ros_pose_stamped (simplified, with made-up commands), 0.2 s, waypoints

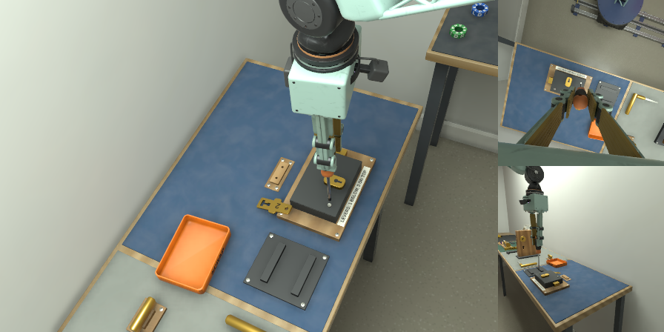R 890 -158 241, -1 -1 -100, -17 99 -1, 32. Camera 683 345 990, 35 -46 -82, -88 -45 -13
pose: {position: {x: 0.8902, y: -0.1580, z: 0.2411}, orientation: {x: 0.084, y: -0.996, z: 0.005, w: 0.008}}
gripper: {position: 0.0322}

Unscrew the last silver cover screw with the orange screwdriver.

pose: {position: {x: 0.8903, y: -0.1586, z: 0.2410}, orientation: {x: -0.104, y: -0.995, z: 0.004, w: 0.009}}
gripper: {position: 0.0014}
